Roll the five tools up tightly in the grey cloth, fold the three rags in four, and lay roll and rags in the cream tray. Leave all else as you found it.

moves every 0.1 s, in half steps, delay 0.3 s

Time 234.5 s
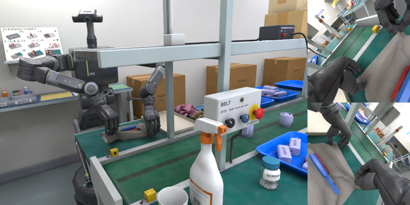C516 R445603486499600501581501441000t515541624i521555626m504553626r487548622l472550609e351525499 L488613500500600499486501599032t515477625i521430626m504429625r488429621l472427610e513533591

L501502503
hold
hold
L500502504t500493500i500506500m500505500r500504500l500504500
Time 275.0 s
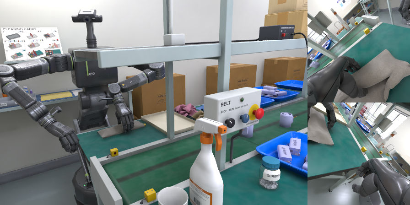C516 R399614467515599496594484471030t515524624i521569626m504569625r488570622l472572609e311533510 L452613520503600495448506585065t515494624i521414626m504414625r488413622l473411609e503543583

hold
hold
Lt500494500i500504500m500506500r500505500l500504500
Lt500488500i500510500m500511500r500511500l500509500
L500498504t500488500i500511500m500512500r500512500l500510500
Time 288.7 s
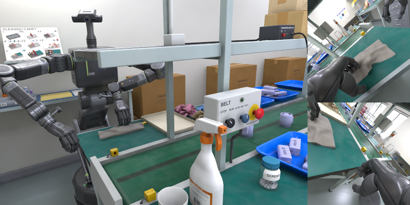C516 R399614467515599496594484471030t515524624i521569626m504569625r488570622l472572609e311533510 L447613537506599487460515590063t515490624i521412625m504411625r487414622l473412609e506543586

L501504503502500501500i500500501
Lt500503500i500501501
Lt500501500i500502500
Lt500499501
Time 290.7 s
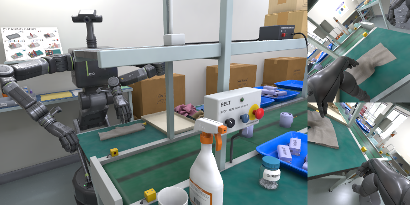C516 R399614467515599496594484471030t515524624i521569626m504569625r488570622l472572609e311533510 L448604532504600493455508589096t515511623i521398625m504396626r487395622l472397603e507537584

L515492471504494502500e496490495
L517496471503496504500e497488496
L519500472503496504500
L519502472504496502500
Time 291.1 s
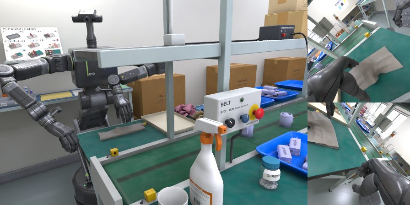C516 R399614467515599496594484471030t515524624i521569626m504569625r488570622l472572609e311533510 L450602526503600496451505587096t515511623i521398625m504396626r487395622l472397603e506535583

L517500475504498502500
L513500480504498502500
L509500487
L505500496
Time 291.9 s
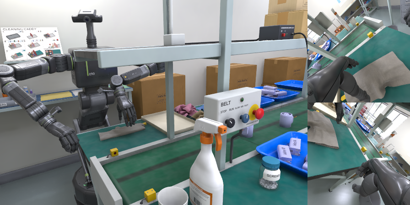C516 R399614467515599496594484471030t515524624i521569626m504569625r488570622l472572609e311533510 L455602518500600500449500586096t515511623i521398625m504396626r487395622l472397603e505534583

Rt500492501i500511502m500506501r500495497l501499500
Rt500479502i501520502m501518502r501479485l503486495
Rt500470500i502529499m502529501r502472467l507470480
Rt500472497i502525497m502530499r502477454l506470462
Rm502520498r501492463l504484461
Rr500499479
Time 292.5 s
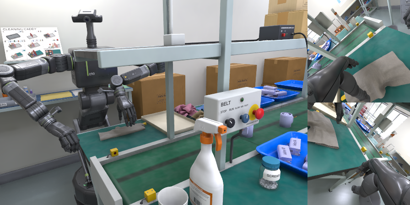C516 R399614467515599496594484471057t515510626i522585628m504581627r488555612l474562607e311533510 L455602518500600500449500586096t515511623i521398625m504396626r487395622l472397603e505534583

Rl500500490
Rr500500498
R502492505500498500500t500510502i500495501m500495500r500500498l500500495 L504494505t500492501i500503500m500505500r500505500l500502501
R503486511500494500500t500516502i500489501m500489500 L509488509500504500500t500486501i500509500m500510500r500511500l501506503
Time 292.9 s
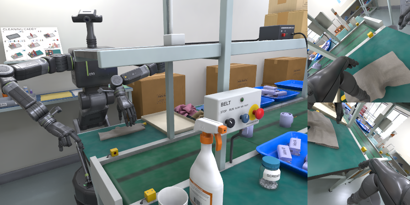C516 R399614467515599496594484471096t515488623i523605624m506606626r490540568l479539565e311533510 L455602518500600500449500586096t515511623i521398625m504396626r487395622l472397603e505534583

R504474518501490503500t500515501i500488501m500489500 L520482514500506500500t500486501i500508500m500511500r500511500l501507503
R506464528500484504500t500511500i500489500m500489500 L527476518500510500500t500489500i501506499m500511500r500511500l501505503
R509456531500482504500t500509500i500490500m500489500 L534470522500510500500t500489500i501507499m500511500r500511500l500506503
R508456533500482504500t500512500i500490500m500488500 L535468524500512500500t500488500i500509500m500512500r500511500l500509503e532472539
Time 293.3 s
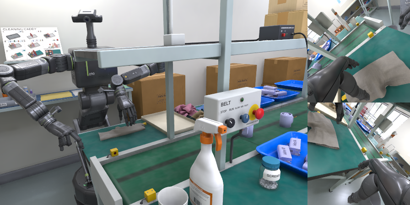C516 R399612468515599496595485474083t515500625i523597626m506599626r490540566l478539560e310532511 L456601519501600500450500587081t515500625i520405627m504403626r487403622l472401605e507533585

R510458534500482504500t500511500i500489500m500488500 L533470524500512500500t500489500i500510500m500512500r500511500l500514502e531472540
R511464535502480505500t500498500i500494500 L531474523500512500500t500491500i500511500m500512500r500512500l500510501e527476539
R518472539503480504500t500503499i500498499m500498499 L531480523500510500500t500493500i500511500m500506500r500505500l500510500e528484541
R526478545501480503500t500500499i500498500m500498500 L534484522500510500500t500498500i500505500m500505500r500505500l500505500e527488543
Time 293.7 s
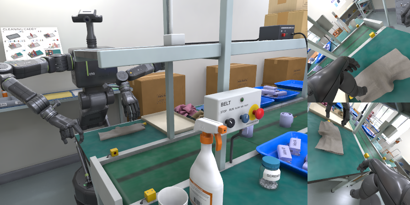C516 R401604474512599498598488485056t515513625i523584626m506585626r490540566l478539559e308529511 L462596523501600500456500590055t515487625i521415626m504417626r487416622l473411609e514528593

R534482551499480502500t500503500i500496500m500496500 L536488523500508500500t500501500m500501500r500503500l500505500e525490544
R537488555498480504500t500501500i500499500m500499500 L534490522499508502500t500497499i500503499m500504499l500503500e523490543
R539492556500480504500t501509499i500496499m500496499r500501498l500500499 L534494522499506502500t500498500m500501500l500502500
R539496556501480503500t500501500i500499500m500499500r500501500l501500500e531494484 L534496522500508500500t500496499m500502499l500502500
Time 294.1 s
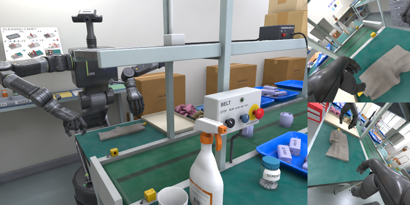C516 R405599482510599500599490499048t515516624i523579625m506579625r490540566l478539559e310528510 L468592527501600500463500593039t515480625i521425626m504426626r487425622l473423609e519525601

R540494554501480503500t500506500i500496500m500496500r500500499l501500499e533490483 L532494521500508500500t500500501m500499500l500501500
R539494556499480502500t499498500i501500500m500500501r500500501l500500501 L532494521500508500500t500501500
R539494556498478504500t500499500 L532496521500506500500t500501500m500499500
R539494556498478504500t500497500i500501500m500501500l500500501 L532494521500506500500
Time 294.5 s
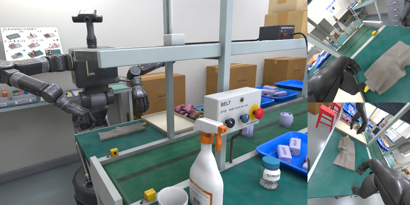C516 R412598493508600501599492513040t515520624i523575625m506576625r490541565l479539559e316526507 L475591531500600500468500595033t515477624i521428625m504429625r487427622l472425609e523523610

R540494554501480503500 L532494521500508500500
R539494556501480503500 L532494521500508500500
R539496551501482503500e546494485 L528494519500506500500
R539500547499482502500e548492486 L523494516500506500500
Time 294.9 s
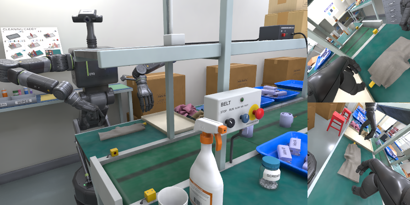C516 R420598503505600501596495527041t515519624i524575625m506575626r490540566l478539560e323526504 L481591535500600500473500596035t515478624i521428625m504428625r487427622l472426609e526523618

R535506541499486502500 L519496512
R534510535500488500500 L513498509500502500500
R534512531500490500500 L508498506500502500500
R535512529500490500500 L506498505
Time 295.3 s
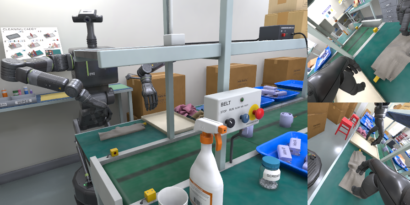C516 R428597513503600502592496539042t515518624i523575625m506575625r490540566l479539560e333525501 L487590538500600500477500597035t515478624i521428625m504428625r487427622l472426609e527522625

R533512528500490500500 L504498505
R533514528500492500500 L506498505500502500500
R534514526500492500500 L504498505
R535514529498490499500e548506498 L504496505
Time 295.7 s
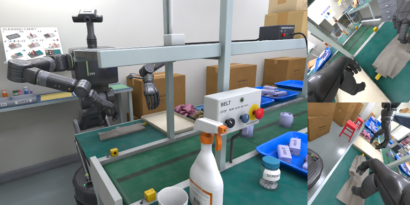C516 R435600519502600502589497546042t515518624i523575625m506575625r490540566l479539560e341527500 L489590539500600500478500598035t515478624i521428625m504428625r487427622l472426609e527522627

R535514529498490499500 L504498505
R533514528499490502500 L506498505500502500500
R533514528499492502500 L505498507
R534514526500492500500 L504498505
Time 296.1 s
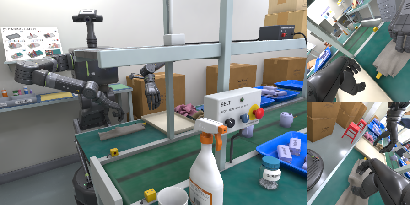C516 R442604525502600502586497552042t515518624i523575625m506575625r490540566l479539560e351529500 L490590540500600500479500598035t515478624i521428625m504428625r487427622l472426609e528522629

R530512524500492500500 L503498504
R522510518500492500500 L501498503
R513504514 L501498503498502499500
hold
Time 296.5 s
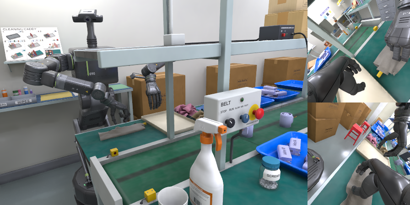C516 R449607530501600502582498557042t515518624i523575625m506575625r490540566l479539560e359532500 L492590541500600500480500598035t515478624i521428625m504428625r487427622l472426609e528522630

hold
R497498501
hold
L497496501
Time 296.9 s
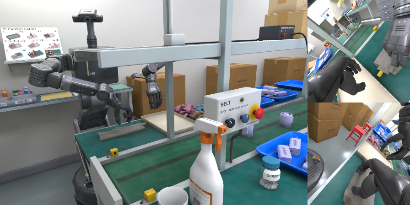C516 R451608532501600502581498559042t515518624i523575625m506575625r490540566l479539560e362533501 L492590541500600499481501598035t515478624i521428625m504428625r487427622l472426609e528522631

hold
R496498498 L496496500
L496496500
R496500498
hold
R497498501
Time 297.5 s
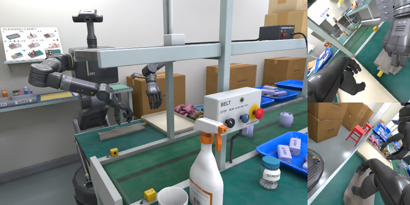C516 R451608532501600502581498559042t515518624i523575625m506575625r490540566l479539560e362533501 L492590541500600499481501598035t515478624i521428625m504428625r487427622l472426609e528522631

hold
R497498501
R497502501
R497504501
R497508501e504500500
R499512502
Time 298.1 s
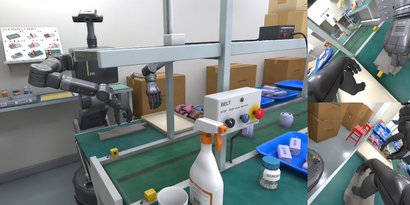C516 R451608532501600502581498559042t515518624i523575625m506575625r490540566l479539560e361533501 L492590541500600499481501598035t515478624i521428625m504428625r487427622l472426609e528522631

R499514502
R497514501501500498500
R497512501
R497512501
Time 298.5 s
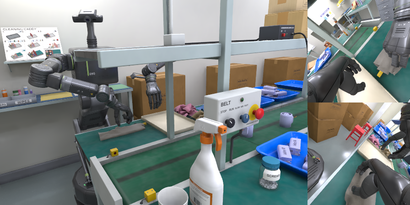C516 R451610532501600502581498559042t515518624i523575625m506575625r490540566l479539560e362534501 L492590541500600499481501598035t515478624i521428625m504428625r487427622l472426609e528522631

R497510501
R497508501
hold
L497498501
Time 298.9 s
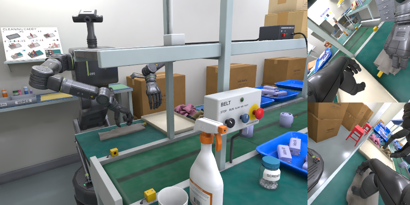C516 R451613532502600502581497559042t515518624i523575625m506575625r490540566l479539560e362536501 L492590541500600499481501598035t515478624i521428625m504428625r487427622l472426609e528522631

hold
hold
Rt500505500i500496500m500495500
hold
Ri500496500m500495500
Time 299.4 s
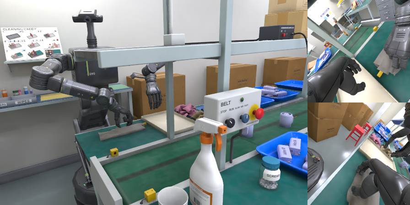C516 R451614532502600502581498559042t515518624i523575625m506575625r490540566l479539560e362536501 L492590541500600499481501598035t515478624i521428625m504428625r487427622l472426609e528522631

Rt500505500i500496500m500495500
Ri500496500m500495500
R499502502t500505500i500496500m500495500
Rt500505500i500496500m500495500
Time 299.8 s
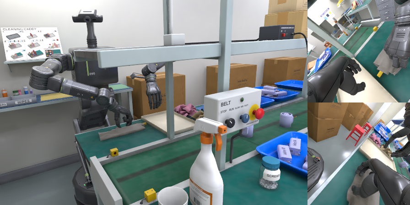C516 R451614532502600502581498559034t515520624i523570625m506569625r490540566l479539560e362536501 L492590541500600499481501598035t515478624i521428625m504428625r487427622l472426609e528523631

Rt500506500i500496500m500495500
Rt500506500i500496500m500495500
Rt500507500i500496500m500495500
Rt500507499i500496500m500495500
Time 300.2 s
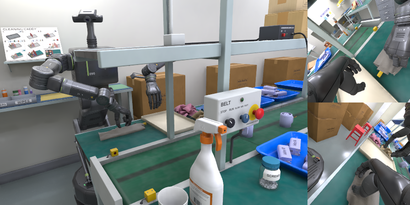C516 R451614532501600502581498559027t515522625i523565625m506563625r490540566l479539560e362536501 L492590541500600499481501598035t515478624i521428625m504428625r487427622l472426609e528522631

Rt500503499i500496500m500495500
Ri500495500m500495500
Ri500495500m500495500
Ri500495500m500495500
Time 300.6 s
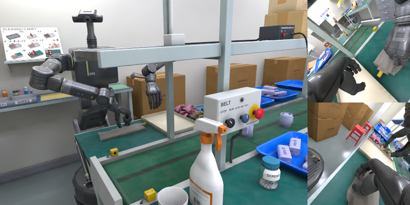C516 R451614532501600502581498559017t515526625i524560625m506557626r490540566l479539560e362536501 L492590541500600499481501598035t515478624i521428625m504428625r487427622l472426609e528523631

Ri500495500m500494500
Ri500495500m500494500
Ri500495500
Ri500495499
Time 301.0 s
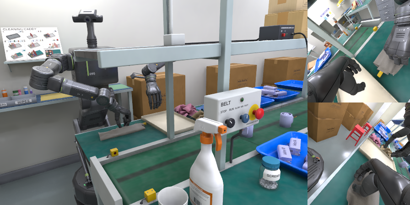C516 R451614532502600502581498559012t515525624i524554626m506550626r490540566l479539560e362536501 L492590541500600499481501598035t515478624i521428625m504428625r487427622l472426609e528522631

Rt500506500i500498499m500498499
Rt501513498i499496498m499496497r500500498l500500498
Rt501519496i498494498m499493496r500500497l501500497
Rt501518495i498493498m499494496
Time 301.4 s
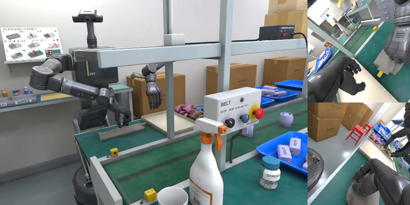C516 R451614532502600502581498559007t515525624i524548625m506546625r490540566l479539560e362536501 L492590541500600499481501598035t515478624i521428625m504428625r487427622l472426609e528522631

Ri498494498r500500497l501501497
Rt501515495i498494497r500500497
Rl501500498
Rr500500497l500500498
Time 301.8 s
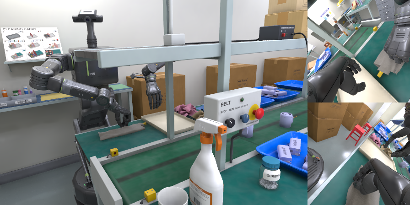C516 R451614532502600502581498559000t515534623i523546624m505543623r490540563l479539557e362536501 L492590541500600499481501598035t515478624i521428625m504428625r487427622l472426609e528522631

Rl500500498
Rr500501497l500500498
Rl500501498
Rr500501498
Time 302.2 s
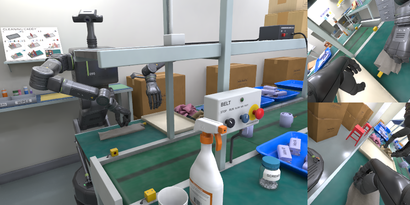C516 R451614532502600502581498559000t515535623i523546624m505543623r490540559l479540554e362537501 L492590541500600499481501598035t515478624i521428625m504428625r487427622l472426609e528522631

R497498501
Rr500501499l500501499
R497496501
Rr499501499
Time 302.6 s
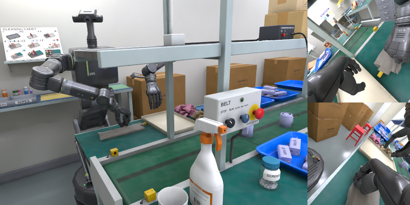C516 R451614532502600502581498559000t515535623i523546624m505543623r490541557l478541552e362536501 L492590541500600499481501598035t515478624i521428625m504428625r487427622l472426609e528522631

Rr499501499
hold
hold
Rr500501500
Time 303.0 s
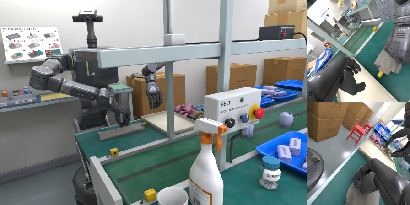C516 R451614532502600502581497559000t515535623i523546624m505543623r490542556l478542551e362536501 L492590541500600499481501598035t515478624i521428625m504428625r487427622l472426609e528522631

hold
hold
R500494500
R500488500
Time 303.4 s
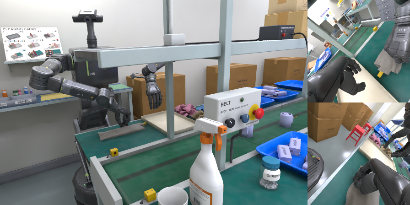C516 R451614532502600502581497559000t515535623i523546624m505543623r490543556l478542551e362536501 L492590541500600499481501598035t515478624i521428625m504428625r487427622l472426609e528522631

R501482498
R499478497
R499478497
R499478497
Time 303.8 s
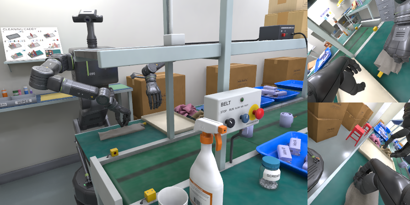C516 R451612532502600502581497559000t515535623i523546624m505543623r490543556l478542551e362536501 L492590541500600499481501598035t515478624i521428625m504428625r487427622l472426609e528522631

R499482497
R501486498
R500492500
hold
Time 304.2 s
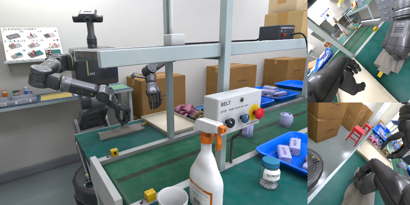C516 R451608531502600502581497559000t515535623i523546624m505543623r490543556l478542551e361534501 L492590541500600499481501598035t515478624i521428625m504428625r487427622l472426609e528522631

hold
R499490497
R501482494e501484498
R504472488498502499500e501478498 Le499492497
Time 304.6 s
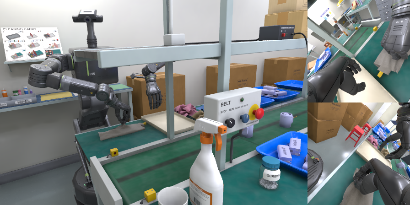C516 R452608531502600502581497559000t515535623i523546624m505543623r490543556l478542551e361533501 L492590541500600499481501598035t515478624i521428625m504428625r487427622l472426609e528522631

R507466486500504500500
R508462484499506502500
R508464479
R511464479500504500500
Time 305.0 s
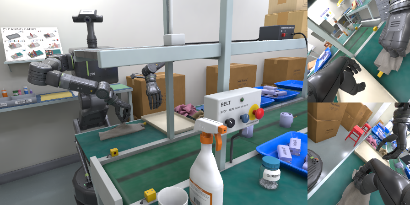C516 R453603529502600502581497558000t515535623i523546624m505543623r490543556l478542551e361530500 L492590541500600499481501598035t515478624i521428625m504428625r487427622l472426609e528521631

R511468479500504500500
R512470477498506499500
R513472475498506499500
R512474472500506500500
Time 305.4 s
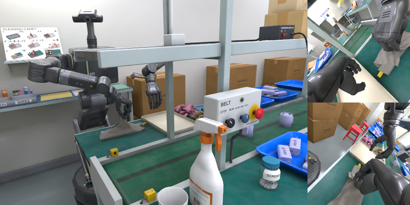C516 R455596525501600502583498555000t515535623i523546624m505543623r490543556l478542551e362527500 L492590541500600499481501598035t515478624i521428625m504428625r487427622l472426609e528521631

R513476471500504500500
R515480470500506500500e513492502
R516484468500506500500e514492503
R516488468500508500500
